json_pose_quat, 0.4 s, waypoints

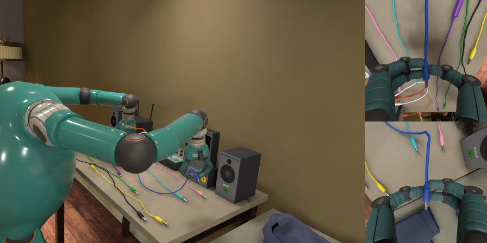R 440 -437 143, 24 12 -96, 92 -35 18, 6, tips 0 -11 128, 12 11 129, -12 12 130. L 445 88 108, 1 14 -99, -100 9 1, 5, tips 0 11 129, 12 -10 129, -12 -11 130. Base. Camera -238 -1085 554, 66 72 -22, 75 -65 9
{"right": {"position": [0.440, -0.437, 0.143], "rotation": [0.019, 0.810, 0.570, 0.131], "gripper": 0.006, "thumb": [0.000, -0.011, 0.128], "index": [0.012, 0.011, 0.129], "middle": [-0.012, 0.012, 0.130]}, "left": {"position": [0.445, 0.088, 0.108], "rotation": [0.050, -0.671, 0.738, 0.049], "gripper": 0.005, "thumb": [0.000, 0.011, 0.129], "index": [0.012, -0.010, 0.129], "middle": [-0.012, -0.011, 0.130]}, "base": [0.000, 0.000, 0.000]}

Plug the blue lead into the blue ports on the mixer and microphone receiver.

{"right": {"position": [0.497, -0.292, 0.193], "rotation": [-0.006, 0.831, 0.461, 0.310], "gripper": 0.000, "thumb": [0.000, 0.003, 0.118], "index": [0.012, -0.001, 0.122], "middle": [-0.012, -0.002, 0.122]}, "left": {"position": [0.471, 0.169, 0.170], "rotation": [0.051, -0.502, 0.863, 0.043], "gripper": 0.000, "thumb": [0.000, -0.004, 0.118], "index": [0.012, 0.002, 0.122], "middle": [-0.012, 0.003, 0.122]}}
